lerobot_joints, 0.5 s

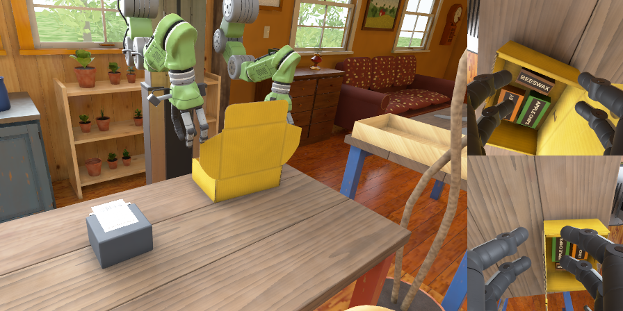R joints 6 -4 88 28 129 150 -64, 527 -201 230, -3 17 -98, -100 0 3, 33, tips 18 -25 147, 18 24 147, -18 24 146, -18 -24 146. L joints -5 -36 85 61 59 -138 -98, 438 140 156, 3 -11 -99, 92 38 -1, 69, tips 18 42 147, 18 -43 146, -18 -43 147, -18 43 147. Torso joints 747. Base. Camera 1243 -519 538, -77 49 -41, 51 86 7
{"right_j1.pos": 5.9, "right_j2.pos": -4.4, "right_j3.pos": 87.8, "right_j4.pos": 27.8, "right_j5.pos": 128.7, "right_j6.pos": 150.2, "right_j7.pos": -63.9, "right_grip.pos": 26, "right_thumb_x.pos": 18.3, "right_thumb_y.pos": -24.6, "right_thumb_z.pos": 146.6, "right_index_x.pos": 18.4, "right_index_y.pos": 24.2, "right_index_z.pos": 146.5, "right_middle_x.pos": -18.4, "right_middle_y.pos": 24.1, "right_middle_z.pos": 146.4, "right_ring_x.pos": -18.4, "right_ring_y.pos": -24.4, "right_ring_z.pos": 146.4, "left_j1.pos": -5.0, "left_j2.pos": -36.2, "left_j3.pos": 85.1, "left_j4.pos": 61.4, "left_j5.pos": 58.7, "left_j6.pos": -137.8, "left_j7.pos": -98.0, "left_grip.pos": 54, "left_thumb_x.pos": 18.2, "left_thumb_y.pos": 41.8, "left_thumb_z.pos": 146.5, "left_index_x.pos": 18.4, "left_index_y.pos": -42.7, "left_index_z.pos": 146.4, "left_middle_x.pos": -18.4, "left_middle_y.pos": -43.0, "left_middle_z.pos": 146.8, "left_ring_x.pos": -18.4, "left_ring_y.pos": 43.4, "left_ring_z.pos": 146.6, "t1.pos": 747.4, "forward.pos": 0.0, "left.pos": 0.0, "turn_left.pos": 0.0}

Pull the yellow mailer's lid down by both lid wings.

{"right_j1.pos": 5.9, "right_j2.pos": -4.3, "right_j3.pos": 87.7, "right_j4.pos": 27.8, "right_j5.pos": 128.7, "right_j6.pos": 150.2, "right_j7.pos": -63.9, "right_grip.pos": 26, "right_thumb_x.pos": 18.2, "right_thumb_y.pos": -24.2, "right_thumb_z.pos": 147.0, "right_index_x.pos": 18.4, "right_index_y.pos": 24.5, "right_index_z.pos": 146.6, "right_middle_x.pos": -18.4, "right_middle_y.pos": 24.5, "right_middle_z.pos": 146.5, "right_ring_x.pos": -18.4, "right_ring_y.pos": -24.8, "right_ring_z.pos": 146.5, "left_j1.pos": 2.6, "left_j2.pos": -32.0, "left_j3.pos": 89.9, "left_j4.pos": 54.8, "left_j5.pos": 66.4, "left_j6.pos": -146.1, "left_j7.pos": -103.4, "left_grip.pos": 39, "left_thumb_x.pos": 18.2, "left_thumb_y.pos": 31.6, "left_thumb_z.pos": 146.5, "left_index_x.pos": 18.4, "left_index_y.pos": -33.1, "left_index_z.pos": 146.5, "left_middle_x.pos": -18.4, "left_middle_y.pos": -32.5, "left_middle_z.pos": 146.8, "left_ring_x.pos": -18.4, "left_ring_y.pos": 32.4, "left_ring_z.pos": 146.6, "t1.pos": 747.4, "forward.pos": -0.1, "left.pos": 0.1, "turn_left.pos": 0.0}
